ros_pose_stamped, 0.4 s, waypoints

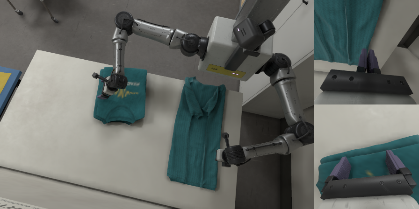R 345 -668 72, 9 -64 -76, -99 -13 0, 92. L 564 58 102, 0 0 -100, -8 100 0, 6. Base. Camera 733 -280 1138, -33 -5 -94, -25 97 3
right_pose: {position: {x: 0.3446, y: -0.6680, z: 0.0716}, orientation: {x: 0.707, y: -0.619, z: 0.258, w: 0.226}}
right_gripper: {position: 0.0920}
left_pose: {position: {x: 0.5639, y: 0.0578, z: 0.1016}, orientation: {x: 0.038, y: -0.999, z: 0.002, w: 0.002}}
left_gripper: {position: 0.0056}
base: {forward: 0.0000, left: 0.0000, turn_left: 0.000}

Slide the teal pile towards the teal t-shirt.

right_pose: {position: {x: 0.3453, y: -0.6820, z: 0.0991}, orientation: {x: 0.718, y: -0.624, z: 0.233, w: 0.205}}
right_gripper: {position: 0.0923}
left_pose: {position: {x: 0.5627, y: 0.0611, z: 0.1014}, orientation: {x: 0.038, y: -0.999, z: 0.001, w: 0.002}}
left_gripper: {position: 0.0078}
